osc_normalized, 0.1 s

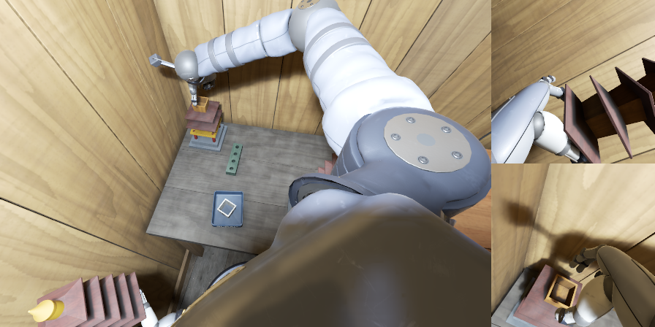R 654 -359 254, 13 8 -99, 56 -83 0, 68, tips 15 5 124, 24 88 125, 6 88 125, -10 41 66, -22 40 59. L 282 169 224, 98 13 16, 12 -99 7, 96, tips 13 6 124, 21 -78 125, 5 -153 102, -17 -145 97, -38 -123 85. Base. Head -44 59. Camera 99 -47 804, 37 -36 -86, -70 -71 0

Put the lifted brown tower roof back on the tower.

[-0.072, 0.022, 0.037, -0.010, 0.018, -0.007, -0.42, 0.000, 0.000, 0.000, 0.000, 0.000, 0.000, 0.000, 0.000, 0.000, 0.000, 0.000, 0.000, 0.000, 0.000, 0.000, 0.000, 0.000, 0.000, 0.000, 0.000, 0.000, -0.99, 0.000, 0.000, 0.000, 0.000, 0.000, 0.000, 0.000, 0.000, 0.000, 0.000, 0.000, 0.000, 0.000, 0.000, 0.000, 0.000, 0.000, 0.000, 0.000, 0.000]
